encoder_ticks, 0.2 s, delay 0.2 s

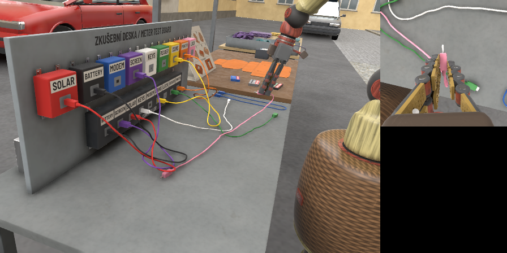R joints 58 -16 39 112 18 41 -70, 302 -325 134, 22 1 -97, 0 -100 -2, 11. Torso joints 107. Base. Camera 539 814 435, 3 -92 -39, -99 -7 8
2703,1866,2487,3317,2248,2512,1250,11,107,0,0,2048

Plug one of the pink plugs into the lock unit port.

2711,1879,2483,3302,2239,2514,1256,9,107,0,0,2048
